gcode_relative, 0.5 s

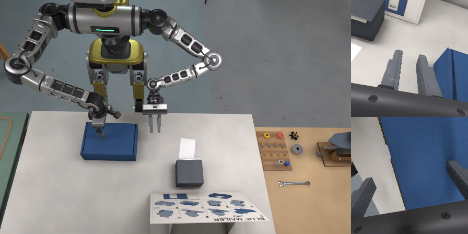R 417 -24 100, 1 0 -100, 100 1 1, 106. L 458 220 135, 89 5 -45, 7 -100 3, 22. Base. Camera 944 202 1176, -47 10 -88, 3 100 9

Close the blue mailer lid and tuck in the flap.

T1 G91 G1 X-0.4 Y0.1 Z-7.9 A0.0 B0.0 C0.0 S105.5
